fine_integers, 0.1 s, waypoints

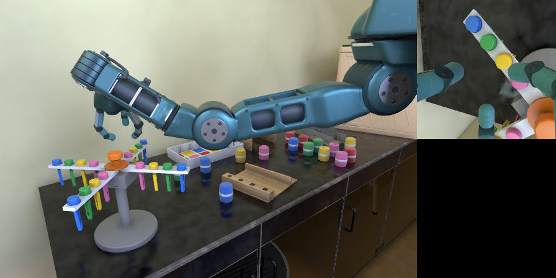R 604 307 268, 36 -30 -89, -69 56 -46, 52, tips 0 -35 153, 30 17 153, -30 17 153. Base. Camera -79 630 475, 69 -65 -32, -69 -72 -4
60442,30708,26836,-12333,25929,-6379,5247,0,-3523,15283,2960,1709,15271,-2961,1710,15282,0,0,0

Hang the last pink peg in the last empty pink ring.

61411,28779,30482,-14806,27153,-1691,8422,0,-5231,15283,4520,2615,15268,-4522,2616,15283,2,0,1
